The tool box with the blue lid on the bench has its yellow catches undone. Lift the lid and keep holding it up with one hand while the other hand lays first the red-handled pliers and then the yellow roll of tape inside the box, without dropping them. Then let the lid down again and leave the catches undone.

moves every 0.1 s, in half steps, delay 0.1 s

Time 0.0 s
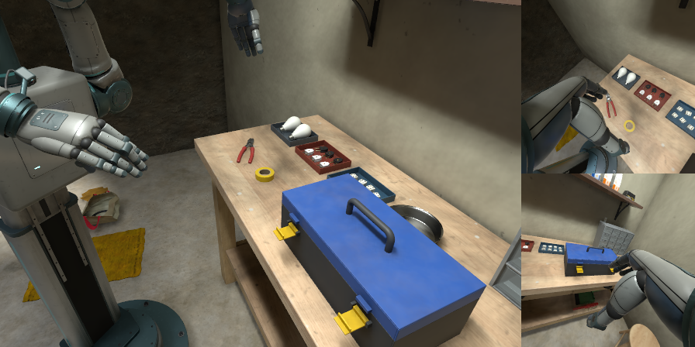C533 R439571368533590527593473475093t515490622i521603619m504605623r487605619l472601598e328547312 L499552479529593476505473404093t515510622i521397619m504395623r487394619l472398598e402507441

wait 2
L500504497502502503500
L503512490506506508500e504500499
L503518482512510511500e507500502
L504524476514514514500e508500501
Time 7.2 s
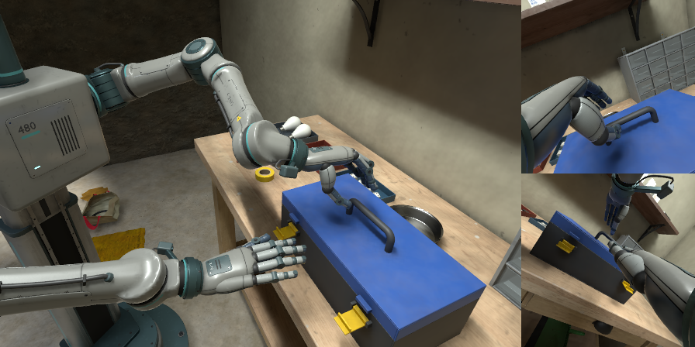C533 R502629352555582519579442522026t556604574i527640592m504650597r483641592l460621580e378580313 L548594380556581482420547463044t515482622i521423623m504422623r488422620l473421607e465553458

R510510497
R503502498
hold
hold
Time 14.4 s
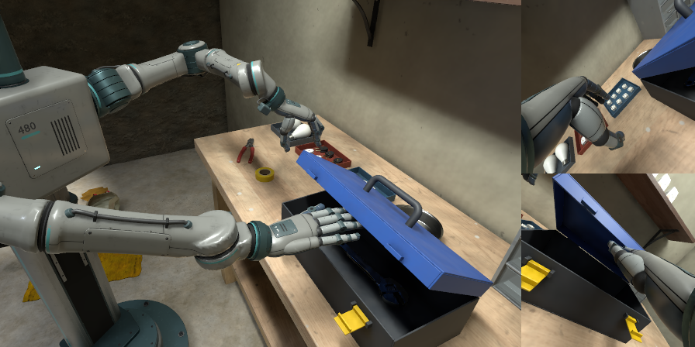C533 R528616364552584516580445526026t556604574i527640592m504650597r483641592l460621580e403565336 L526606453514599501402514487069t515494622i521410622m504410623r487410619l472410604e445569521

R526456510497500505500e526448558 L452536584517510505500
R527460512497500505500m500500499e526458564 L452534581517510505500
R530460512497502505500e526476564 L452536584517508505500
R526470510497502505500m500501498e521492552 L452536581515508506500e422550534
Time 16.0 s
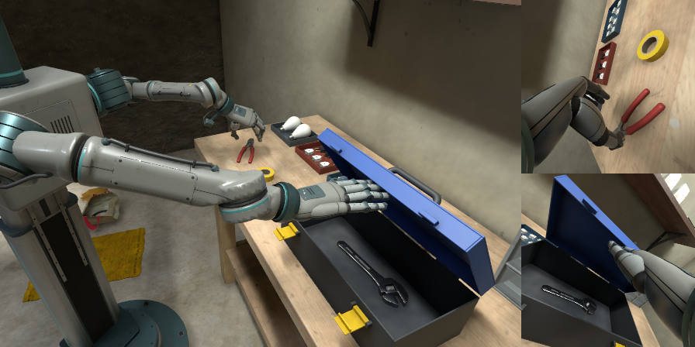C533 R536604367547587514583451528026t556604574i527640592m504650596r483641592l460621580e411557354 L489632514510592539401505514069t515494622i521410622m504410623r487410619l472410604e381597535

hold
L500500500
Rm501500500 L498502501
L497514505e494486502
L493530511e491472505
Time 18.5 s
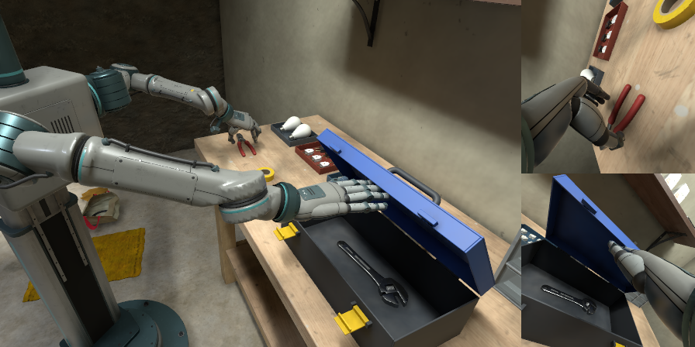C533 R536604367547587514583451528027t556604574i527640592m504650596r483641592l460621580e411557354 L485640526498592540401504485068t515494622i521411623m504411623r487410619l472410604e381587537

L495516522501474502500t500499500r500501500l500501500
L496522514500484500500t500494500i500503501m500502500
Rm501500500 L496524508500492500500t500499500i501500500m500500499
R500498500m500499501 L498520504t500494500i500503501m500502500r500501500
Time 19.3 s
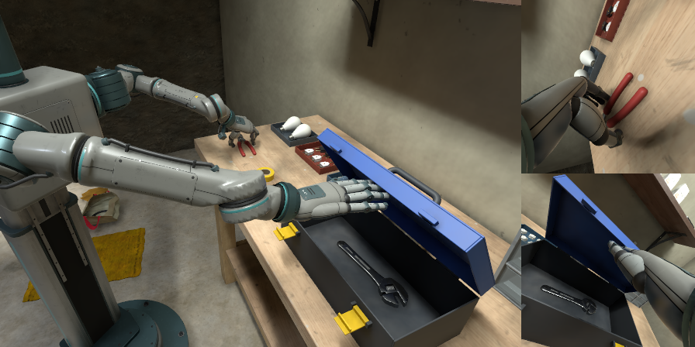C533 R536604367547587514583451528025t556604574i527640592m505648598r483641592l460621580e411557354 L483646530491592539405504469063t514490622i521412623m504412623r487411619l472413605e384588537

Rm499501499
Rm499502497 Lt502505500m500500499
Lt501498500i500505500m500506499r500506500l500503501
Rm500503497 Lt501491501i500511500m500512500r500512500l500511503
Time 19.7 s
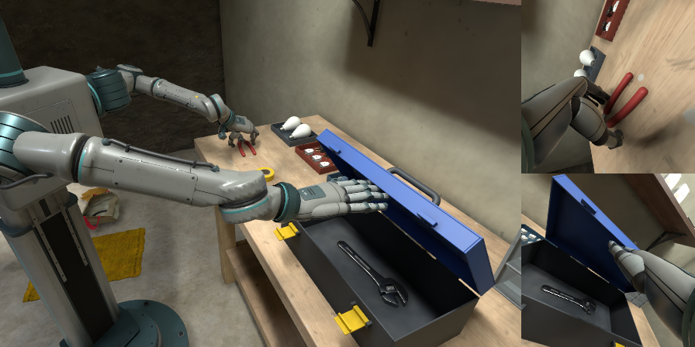C533 R536604367547587514583451528026t556604574i527640592m504649598r483641592l460621580e411557354 L483646530491592539405504469064t514491622i521412623m504412623r487412619l472412604e384589537

Rm500502498 Lt501491500i500510500m500512500r500512500l500511503
Rm500502498 Lt501491500i500509500m500505500r500505500l500505501
Rm500502497 Lt502493500i500497500m500499500r500504500l500504501
Rm500502497 Lt501497500i500499500m500501500r500504500
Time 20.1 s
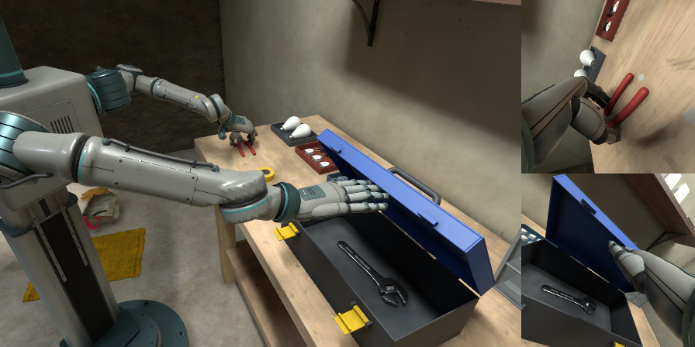C533 R536604367547587514583451528026t556604574i527640592m504650596r483641592l460621580e411557354 L483646530491592539405504469046t514483622i521421623m504423623r487423619l472422607e384588537

Rm500502497 Li500504499m500504499l500503500
Lt502489497i500511499m500507498
L500502500t503481495i500513499m500508498
L499494498
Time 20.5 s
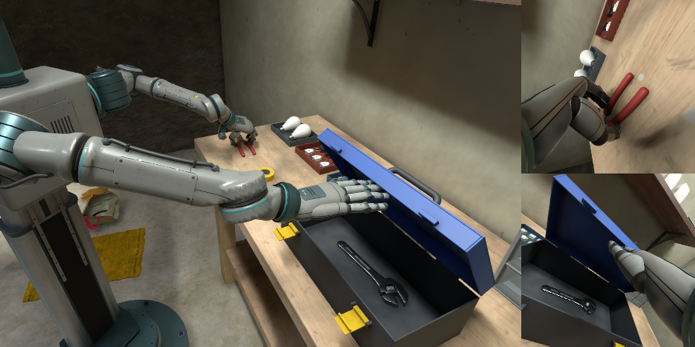C533 R536604367546587514583452528027t556604574i527640592m504651595r483641592l460621580e411557354 L483646530491592539405504469043t514482621i521422623m504424622r487427619l473425607e384589537

Rm500501498 L501482494t503478494i500516498m500511498r500504500l500505501
L506470482502502499500t502479494r500505500
L514464466500504497500t501478494
Rm501499501 L523464446499508496500m500510498
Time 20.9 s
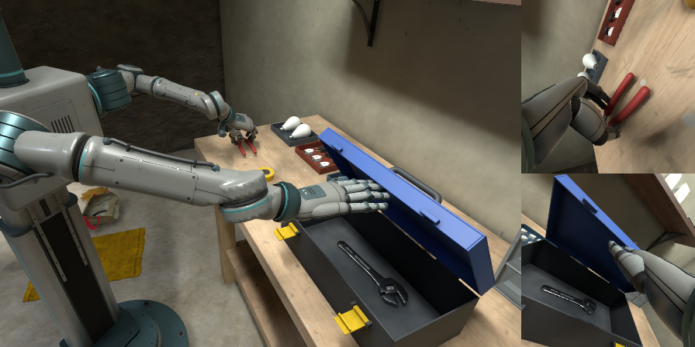C533 R537604367546587514583452528027t556604574i527640592m504651595r483641592l460621580e411557354 L484642527492592539405505470042t515481622i521423623m504426623r487431619l473430608e385588538

Rm501500500 L529468428499510493500
Rm500499500 L534470414499512493500
Rm500499501 L536472410499514493500
Rm500501499 L535472406498514491500
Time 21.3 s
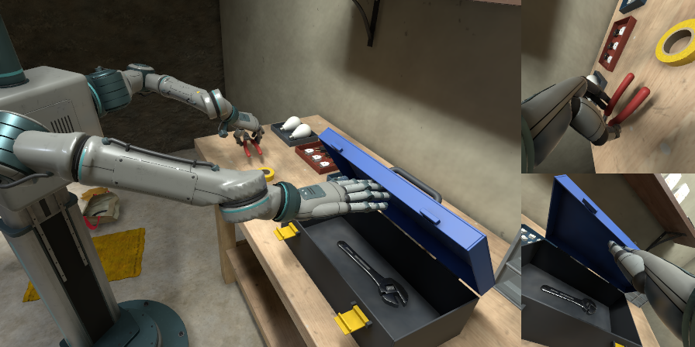C533 R537604367547587514583451528026t556604574i527640592m505650596r483641592l460621580e411557354 L492635508501592539403510479042t515481622i521423623m504426623r487432619l473430608e399588539

Rm500502498 L532474405498514491500
Rm500501499 L531472404500514490500
L528470404500516490500
Rm500500501 L525472403498516488500
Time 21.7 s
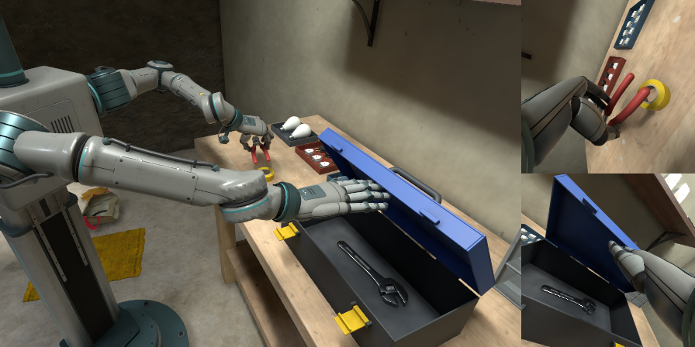C533 R537604367547587514583451528026t556604574i527640592m505650596r483641592l460621580e411557354 L499629490511592538402516488042t515481622i521423623m504426623r487432619l473430608e412585537

L522472403498516488500
Rm500499501 L519470403498516488500
Rm500499501 L518468401498516488500
L515470403498516488500t500477493
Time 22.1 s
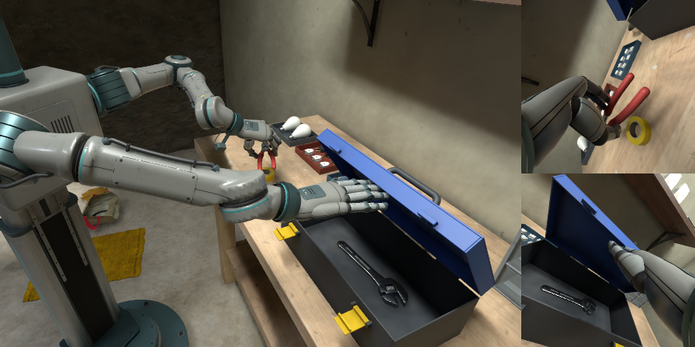C533 R537604367547587514583451528026t556604574i527640592m505649598r483641592l460621580e411557354 L505623467523591535403525500042t515481622i521423623m504426623r487432619l473430608e430580532

L513470405497516487500
Rm500501499 L514472402497516487500
L513472400497516487500
Rm500501498 L514474399499516486500
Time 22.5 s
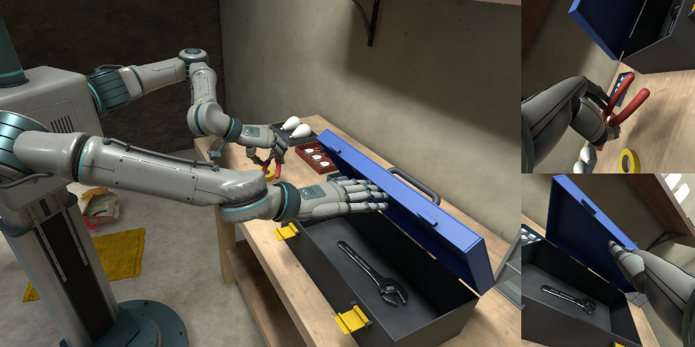C533 R537604367547587514583451528026t556604574i527640592m504649598r483641592l460621580e411557354 L509616446536588530407534511042t513481621i521423623m504426623r487432619l473430608e446572521

Rm500501498 L517476402497516487500
L521480401498516488500
Rm500501499 L526482405497516490500
L537486412495514491500
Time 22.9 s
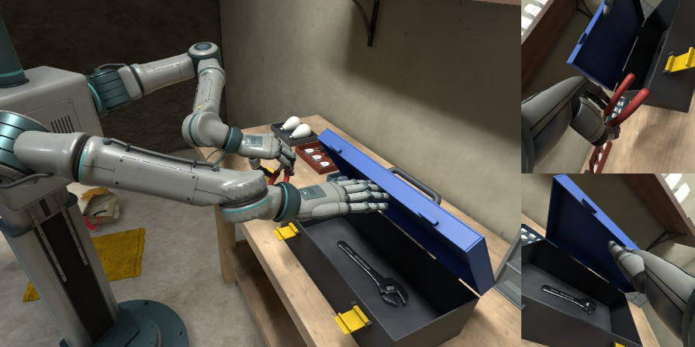C533 R537604367546587514583452528026t556604574i527640592m504649597r483641592l460621580e411557354 L513612423547585525412542522042t513481621i521424623m504426623r487432619l473430608e458565504

L549490417495514491500
L553494429496512495500e521498443
Rm500502498 L553498442496508498500
L547500460t503477494m501510498
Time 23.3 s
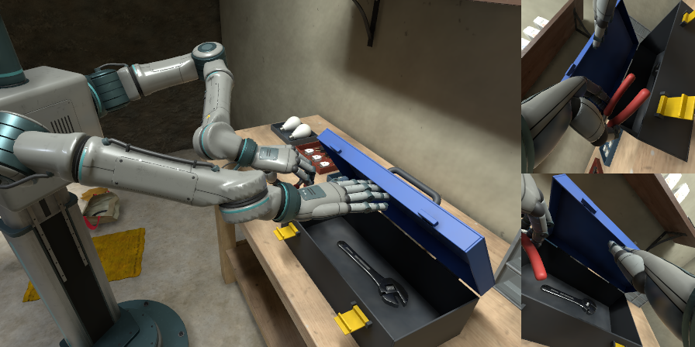C533 R537604367547587514583451528026t556604574i527640592m505649597r483641592l460621580e411557354 L524610406552583519416547528042t513481621i521424623m504426623r487432619l473430608e464562490

L534502475497504500500
Rm499502497 L520500489
Rm499501498 L507498499
hold
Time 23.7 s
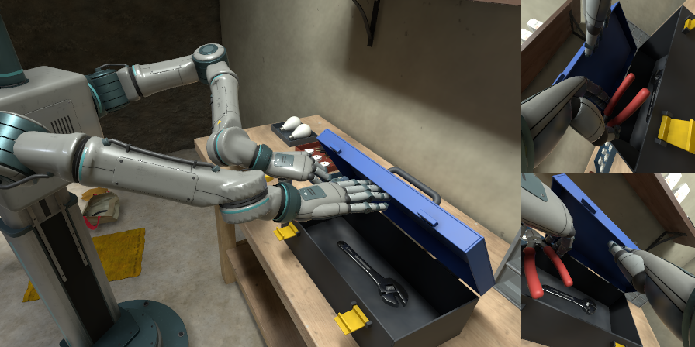C533 R537605367547587514583452528027t556604574i527640592m504651596r483641592l460621580e411557354 L531611401553583516417547530042t513482622i522424623m505426624r487432619l473430608e466562483

Rm500501498
Rm500500499
Rm500500501
Rm500501499 L506500498
Rm500500501 L518506493498500501500
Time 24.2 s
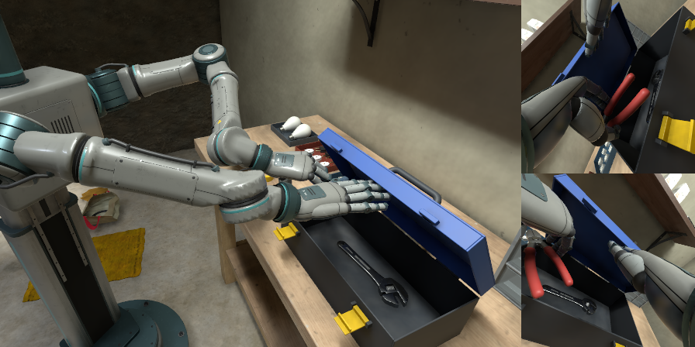C533 R537604367547587514583451528026t556604574i527640592m504650596r483641592l460621580e411557354 L531610401553583516417547530042t513482622i522424623m505426624r487432619l473430608e466562484

Rm501500500 L531512491498498504500
Rm501499501 L541516488495498507500
Rm501498501 L546524487495498509500
Rm500499500 L544532485494496512500
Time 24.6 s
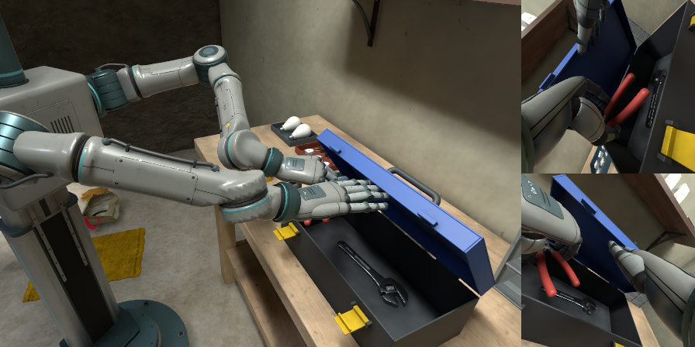C533 R537604367547587514583451528026t556604574i527640592m505649598r483641592l460621580e411557354 L538614398549586515415544527042t513482622i522424623m505426624r487432619l473430608e467563478

Rm500501498 L538540490494492515500t504476494m500510497e507518467
Rm500503497 L527548496495490517500e506524469
L521554501497488518500e505524468
L518556503497488518500e503522469
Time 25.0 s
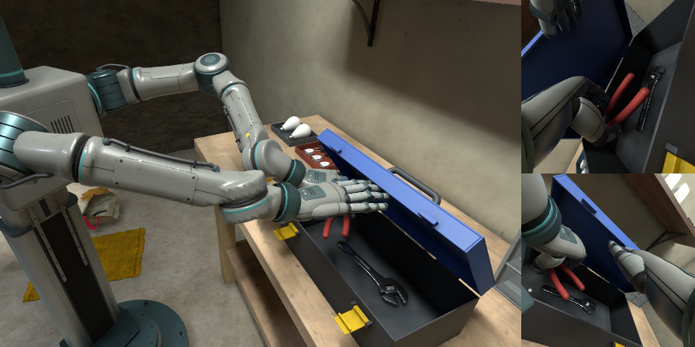C533 R537604367547587514583452528026t556604574i527640592m505649597r483641592l460621580e411557354 L546624397537592515408534520042t515482622i522424623m505426623r487432619l473430608e469568471

L515552503500488516500e502524468
L512548503500490513500
L510542503499494508500
L507536502501496504500
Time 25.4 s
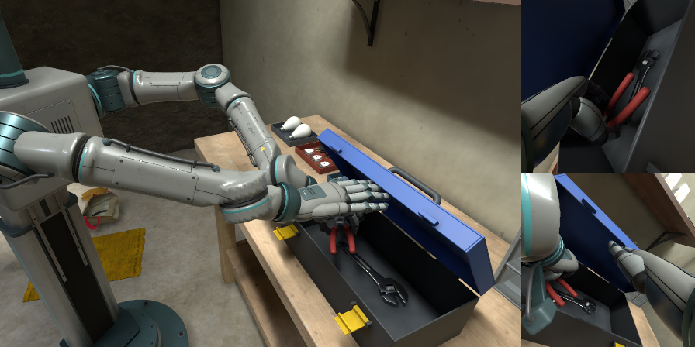C533 R537604367547587514583451528026t556604574i527640592m505650597r483641592l460621580e411557354 L549635397526595517404524513042t515482622i522424623m504426623r487432619l473430608e469572465

L501526502501498502500
L499516498
L498508501t501476493
hold
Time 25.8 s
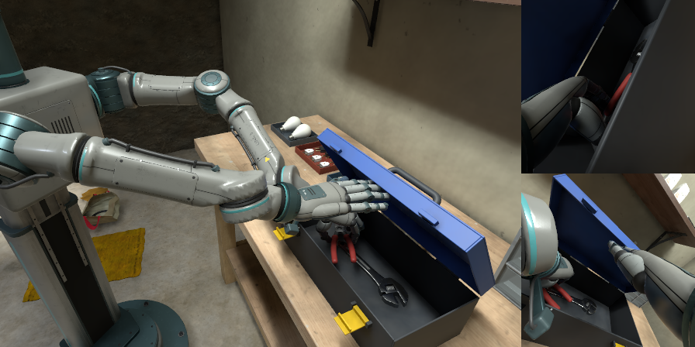C533 R537604367547587514583451528026t556604574i527640592m505650597r483641592l460621580e411557354 L550642398523596517403522511042t515482622i522424623m504426623r487432619l473430608e469574462

hold
Rm499500500 L500498500
hold
Lt501488498i499507500m500505499
Lt501500500i501500500m501500500
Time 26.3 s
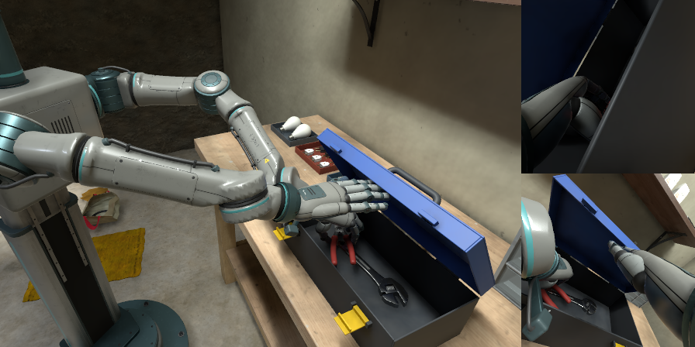C533 R537604367547587514583451528026t556604574i527640592m504650597r483641592l460621580e411557354 L550642398523596517403522511042t515482622i521424623m504426623r487432619l473430608e469574462

Lt500502500i500498500m500498500r500498500l500498500
Rm500501499 Lt500504500i500496500m500496500r500495500l500495500
L500500500t500508500i500492500m499489500r500485500l500491499
Lt500506500i500495500m500491500l500491499
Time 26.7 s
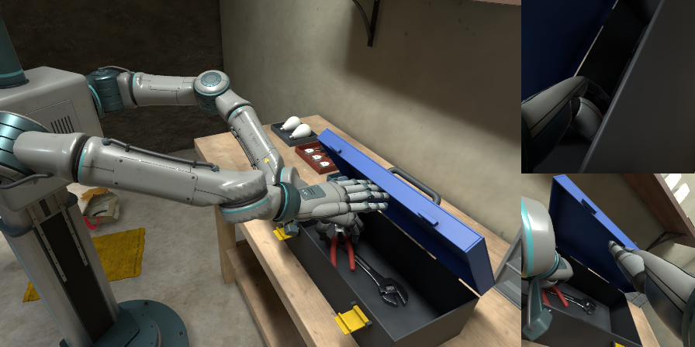C533 R536604367547587514583451528026t556604574i527640592m504650597r483641592l460621580e411557354 L550642398524596517403522511049t515485622i522420623m505423623r487428619l473427608e469574462

Rm500501498 Lt500503500r500490500l500491498
Rm500502498 Lm500499500l500493498
Rm500501499 L498494501t500499500
L498484501
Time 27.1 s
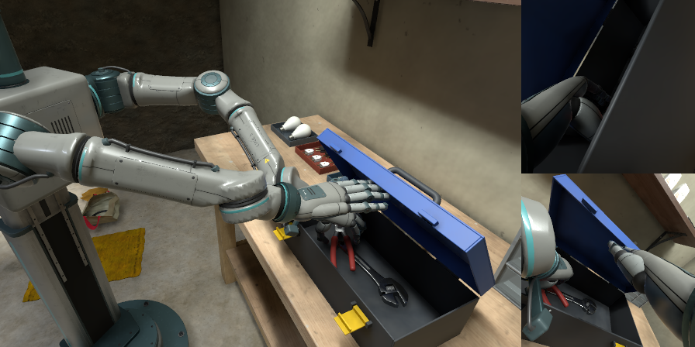C533 R537604367547587514583451528026t556604574i527640592m504650596r483641592l460621580e411557354 L550642398523596517403522511059t515490622i522416623m504415623r487416620l473416606e469574462

Rm501502497 L494470502498500501500
Rm501501498 L484458505497500502500
Rm501502497 L472446510494502505500e499478547
Rm500499500 L458440515491504507500
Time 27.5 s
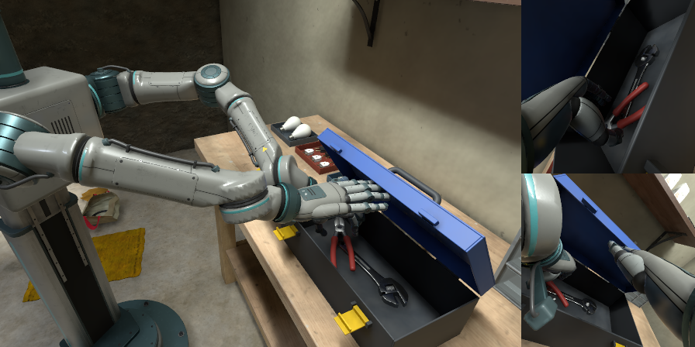C533 R537605367547587514583451528027t556604574i527640592m505651596r483641592l460621580e411557354 L547634398522596515403521511058t515489622i522416623m504415623r487416620l473415605e469571466

L448438518489506509500
L441438519490506510500
L438442522490504510500
Rm500500501 L438452524490502510500
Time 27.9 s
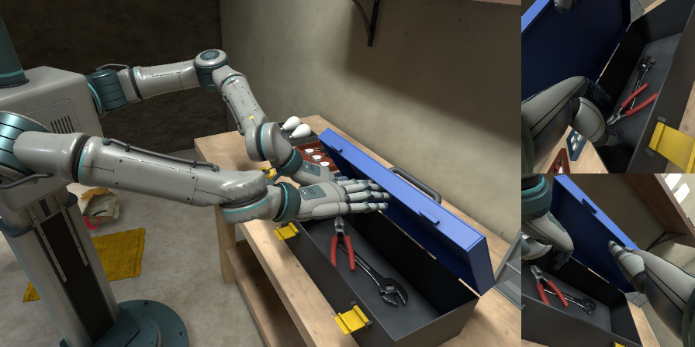C533 R536604367547587514583451528026t556604574i527640592m505649597r483641592l460621580e411557354 L535621402518598506402517514058t515489622i522416623m504415623r487416620l473415605e467565480

L435460531493500511500e482490561
L433470541496498511500e481500559
L436482551497496510500t500512500i500488498m500488499r500489500l499490496
Rm500501499 L440494566499494508500
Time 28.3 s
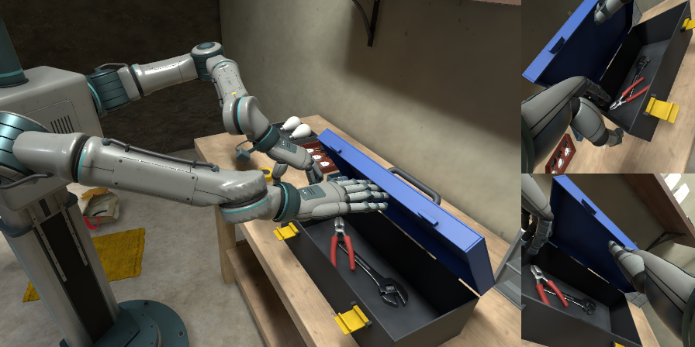C533 R536604367547587514583451528026t556604574i527640592m505649598r483641592l460621580e411557354 L520613409511599501401511513059t515489622i522416623m504415623r487415620l473414605e463562493

Rm500502498 L453506579501490507500m500491500r500490500
L463518588502488506500l500497499
Rm500502498 L472526596502488506500t500501500
L480530600504486505500t500501500
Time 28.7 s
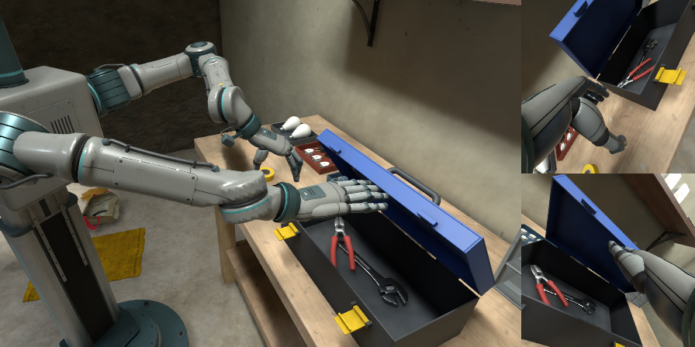C533 R536604367547587514583451528026t556604574i527640592m504650597r483641592l460621580e411557354 L510615427508600502400508506081t515501622i522405621m504403623r487403620l472405602e455565509

Rm500500499 L485532599507486505500
Rm500499500 L485532599507486505500
Rm500501498 L486532598505486503500
Rm500501498 L489534598505486503500
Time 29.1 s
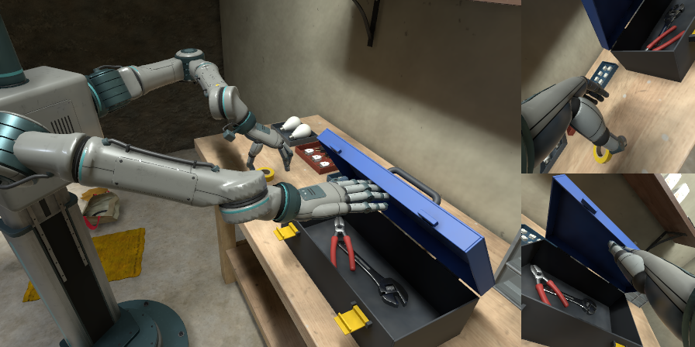C533 R537604367547587514583451528026t556604574i527640592m505649598r483641592l460621580e411557354 L507622449504600505400505495082t515501622i522405621m504403623r487403620l472404602e443573523

Rm500502498 L490532593505488503500
Rm500502497 L490532587502488503500
Rm500502498 L493528575502488503500
L493520559504492502500e460512517
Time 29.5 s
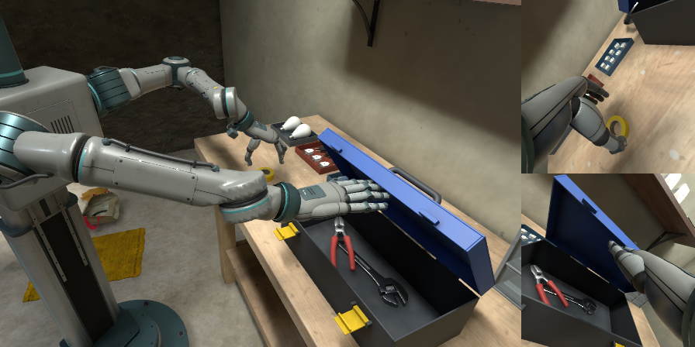C533 R536604367547587514583451528026t556604574i527640592m504650596r483641592l460621580e411557354 L504629469502600508401503485082t515501622i522405621m504403623r487403620l472404602e429581532

Rm500502498 L495512535503496500500e476502509
Rm499500500 L498506514
hold
Rm500500501
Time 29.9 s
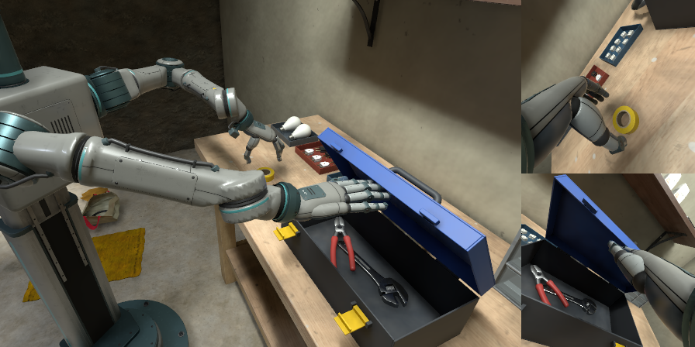C533 R536604367547587514583451528026t556604574i527640592m504650596r483641592l460621580e411557354 L503631476501600510402502483082t515501622i522405621m504403623r487403620l472404602e422582535

hold
L500508500
Rm500501498 L501522502
Rm500501499 L502538503
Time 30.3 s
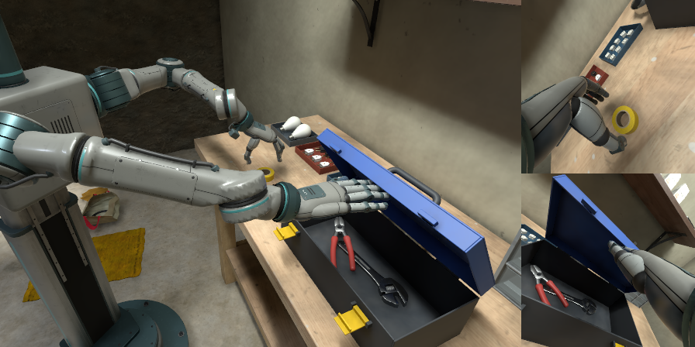C533 R536604367547587514583451528026t556604574i527640592m504650597r483641592l460621580e411557354 L503633476501600510402502483082t515501622i522405621m504403623r487403620l472404602e422582535

L502546503501498502500
L500546503t500499500i499501501m500502500r500502500l500501500
L498538501
Rm501500500 L500526500
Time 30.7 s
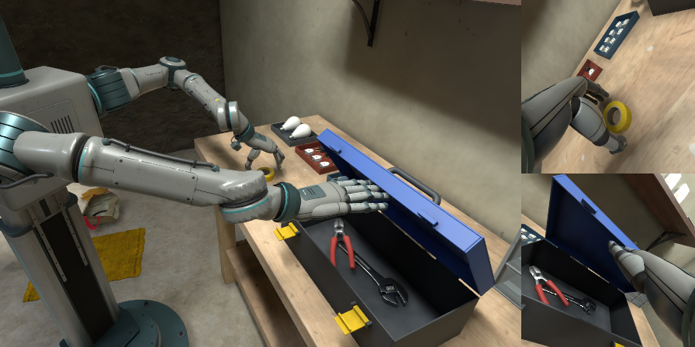C533 R537604367547587514583451528026t556604574i527640592m504650596r483641592l460621580e411557354 L504642477500599510402502482081t515501622i521405621m504404623r487404620l472405602e424582534

L500518503t500499500
L500510503
hold
hold
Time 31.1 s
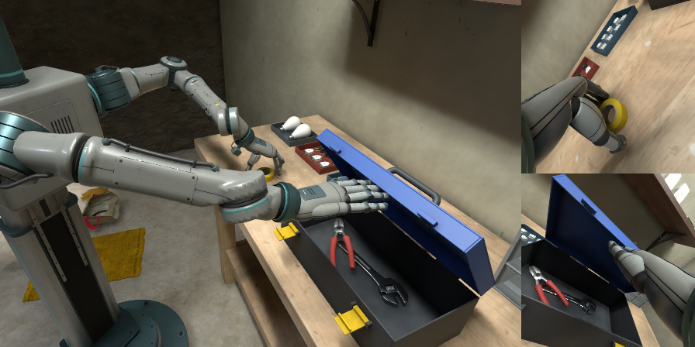C533 R536604367547587514583451528026t556604574i527640592m505650597r483641592l460621580e411557354 L504646477500599510402502482080t515500622i521406622m504405623r487405620l472405602e424582534

L500500500
Rm500499500
Lt500488500i500512501m500511500r500511500l500502501
Rm500500499
Lt500490500m500511500r500510500l500502501
Lt500494500i500505500r500503500l500503502
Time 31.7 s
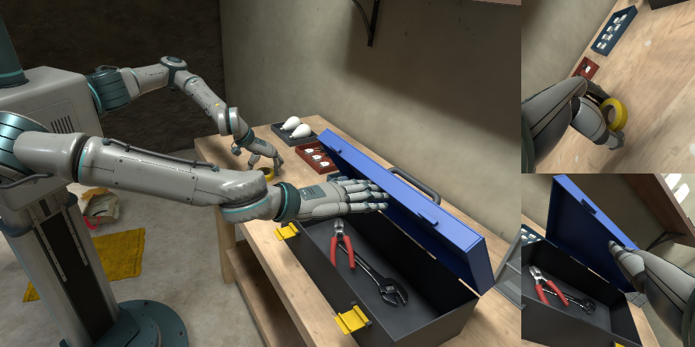C533 R536604367547587514583451528025t556604574i527640592m505648598r483641592l460621580e411557354 L504646477500599510402502482059t515490622i521416623m504415623r487414620l472407602e424582534

Lt500502500m500500499r500506500l500510504
Rm499501499 Lt500495499i500507500m500501499l500512504
Lt501487498i500510500m500503499
Lt501485499
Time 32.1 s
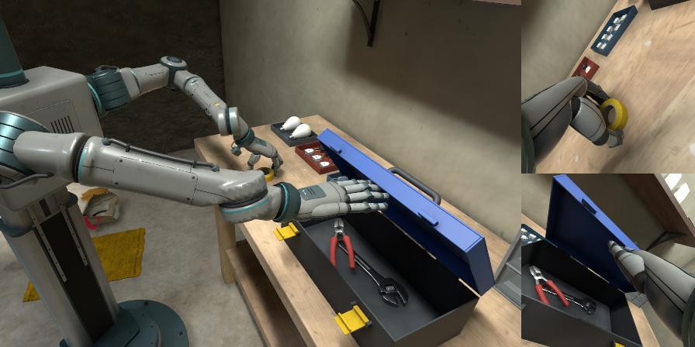C533 R536604367547587514583451528026t556604574i527640592m505648598r483641592l460621580e411557354 L504646477500599510402502482057t515490622i521419623m504417623r487420620l472416606e424582534

L499494498t501482497i500513499m500507499r500505500l500505501
L500484497500502500500i500514499m500508499l500505501
Rm500501499 L503472488499504498500i499515499r500505500
L503462472498506497500l500502500
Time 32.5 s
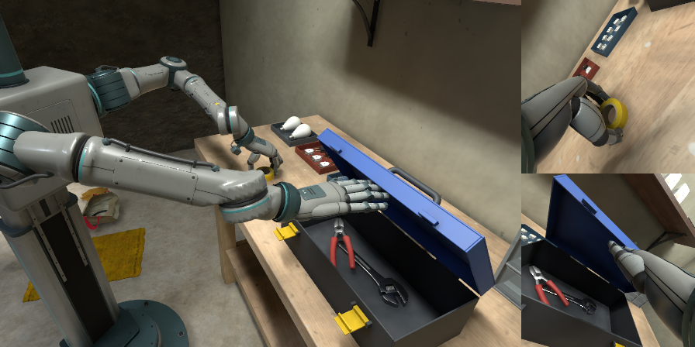C533 R537604367547587514583451528026t556604574i527640592m504649598r483641592l460621580e411557354 L504644477500599510402502482054t515487622i521418623m504418623r487425620l472423607e424582534

L504456451498510497500
L506454431498514497500
L509454416496516495500
L512454409495518494500
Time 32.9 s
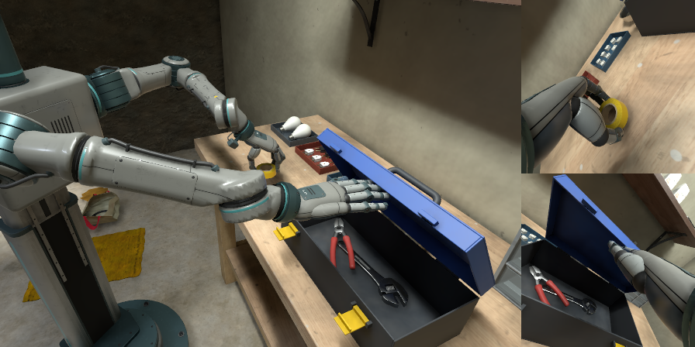C533 R536604367547587514583451528026t556604574i527640592m504649598r483641592l460621580e411557354 L505635466503600508401504490054t515487622i521418623m504418623r487427620l472425607e429580532

Rm500501499 L512454403495520494500
L511454402493520495500
Rm500501500 L513456400493522495500
Rm500501499 L515458403493522495500
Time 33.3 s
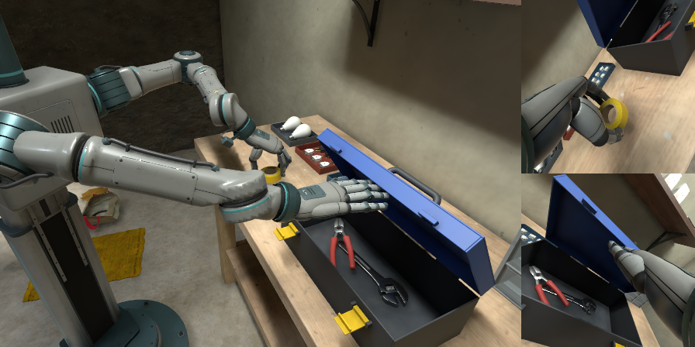C533 R536604367547587514583451528026t556604574i527640592m504649597r483641592l460621580e411557354 L508625445508600504400508504054t515487622i521418623m504418623r487427620l472425607e442574524

L516460405493520495500
Rm501500500 L519462403492520493500
Rm500499501 L523468404492522493500
Rm500499501 L533472404492524493500
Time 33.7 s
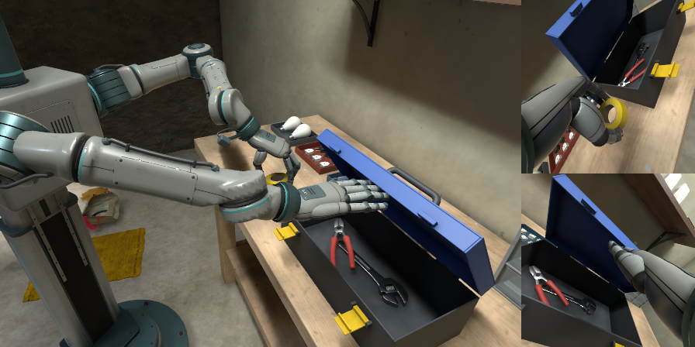C533 R536604367547587514583451528026t556604574i527640592m504650597r483641592l460621580e411557354 L512616423512599498403513520054t515487622i521418623m504418623r487427620l472425607e453566512

L541482414493522495500e533490443
Rm500502498 L548492423493522495500
Rm500502497 L547500440495518497500
Rm500502497 L542502456495514497500
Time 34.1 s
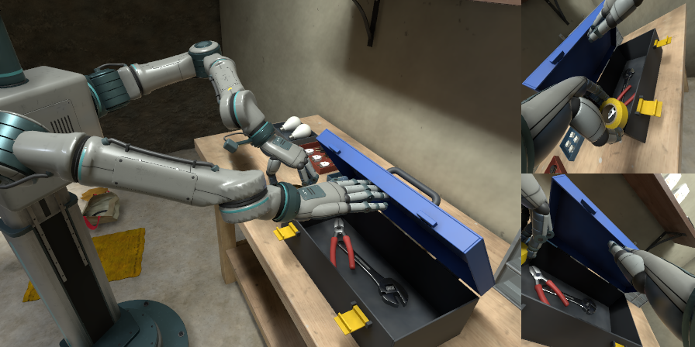C533 R536604367547587514583451528026t556604574i527640592m505649599r483641592l460621580e411557354 L520611403515599491408517535054t515487622i521418623m504418623r487427620l472425607e461563499

Rm500500499 L528504478496510498500
L515502493
Rm500501498
hold
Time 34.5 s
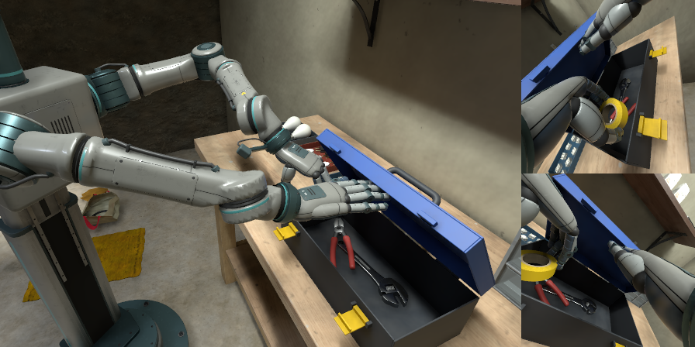C533 R537604367547587514583451528026t556604574i527640592m505649598r483641592l460621580e411557354 L527612397515598488411519542054t515487622i521418623m504418623r487427620l472425607e463562493

Rm500501499
hold
L500502500
Rm500501499 L509508495499502498500
L520516487499504498500
